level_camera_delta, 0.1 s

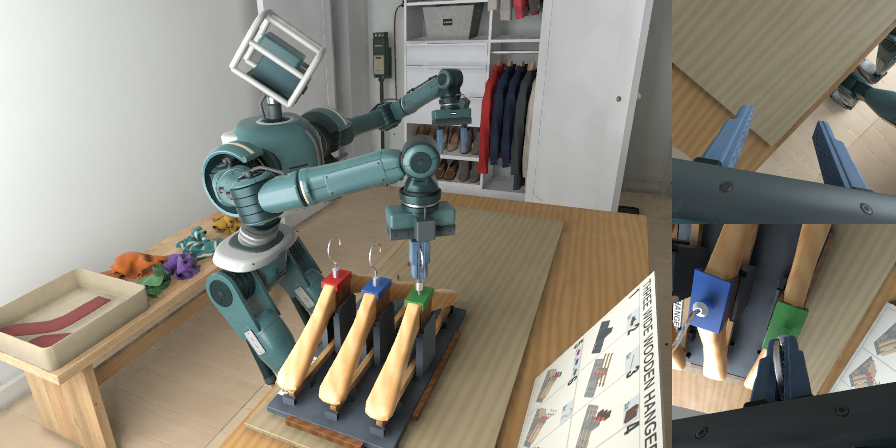R 124 452 820, 0 100 0, 100 0 9, 3. L 332 445 1556, 1 97 -25, -100 0 -4, 58. Base. Camera 678, -2 40 92, 100 6 0

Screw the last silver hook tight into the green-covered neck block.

R500506500500500500497 L500500500 B500500500
